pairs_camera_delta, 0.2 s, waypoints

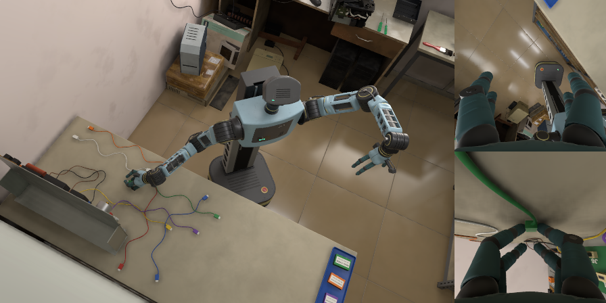R -523 155 1792, -80 13 58, -20 86 -47, 16, tips 18 -14 131, 19 18 132, -19 13 131, -19 -14 131. L 621 60 1461, -9 45 89, -94 25 -22, 112, tips 19 66 131, 19 -66 131, -19 -66 131, -19 66 131. Base. Camera 1730, 8 -46 -89

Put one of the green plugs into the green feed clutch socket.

R: position x=+0 y=+0 z=+1 rotation rx=+0.2 ry=+0.1 rz=+0.0 grip=-3 thumb thumb_x=+0 thumb_y=+0 thumb_z=+0 index index_x=+0 index_y=-2 index_z=-1 middle middle_x=+0 middle_y=-5 middle_z=+0 ring ring_x=+0 ring_y=+5 ring_z=+0 | L: position x=+0 y=+0 z=+0 rotation rx=+0.0 ry=+0.1 rz=+0.0 | base forward=+0 left=+0 turn_left=+0.0
